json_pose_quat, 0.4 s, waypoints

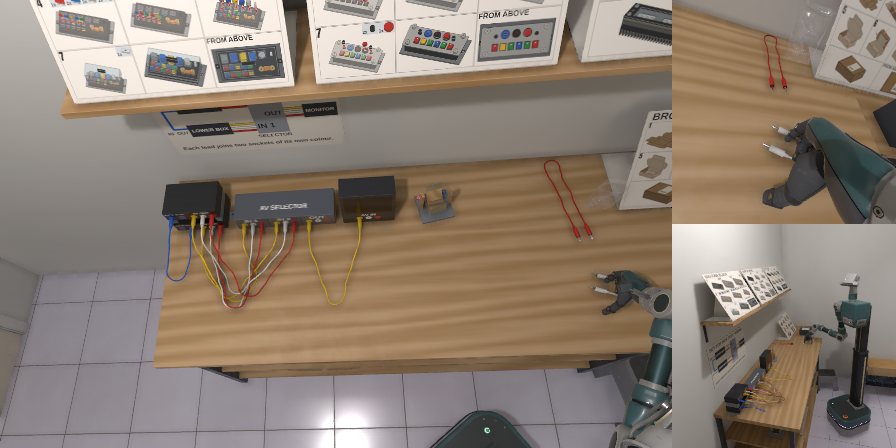R 242 -492 25, 13 29 -95, 54 -82 -18, 54, tips 15 0 124, 15 94 125, 6 43 74, -10 40 66, -21 39 59. Base. Camera 342 190 1276, 38 -18 -91, -60 -79 -10
{"arm": {"position": [0.242, -0.492, 0.025], "rotation": [0.123, -0.949, -0.272, -0.101], "gripper": 0.054, "thumb": [0.015, 0.000, 0.124], "index": [0.015, 0.094, 0.125], "middle": [0.006, 0.043, 0.074], "ring": [-0.010, 0.040, 0.066], "little": [-0.021, 0.039, 0.059]}, "base": [0.000, 0.000, 0.000]}

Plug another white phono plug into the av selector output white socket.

{"arm": {"position": [0.252, -0.508, 0.025], "rotation": [0.120, -0.949, -0.273, -0.100], "gripper": 0.047, "thumb": [0.015, 0.005, 0.122], "index": [0.015, 0.085, 0.118], "middle": [0.006, 0.044, 0.073]}}
